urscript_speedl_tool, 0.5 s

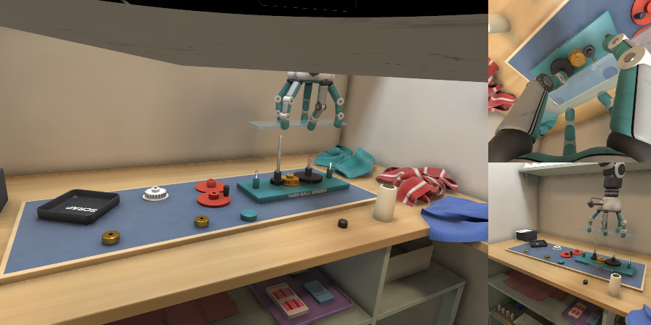R 151 98 731, 0 100 1, -46 -1 89, 74, tips 0 -19 151, 75 -24 147, 34 46 148, -33 47 148, -76 -25 147. Camera 289, 1 27 96, 100 -5 0

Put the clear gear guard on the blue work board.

speedl(in_tool([0.205, -0.054, -0.008, 0.00, 0.00, 0.00]), a=5)
rq_move(160)
set_thumb([0.000, 0.000, 0.000])
set_index([0.000, 0.000, 0.000])
set_middle([0.000, 0.000, 0.000])
set_ring([0.000, 0.000, 0.000])
set_little([0.000, 0.000, 0.000])
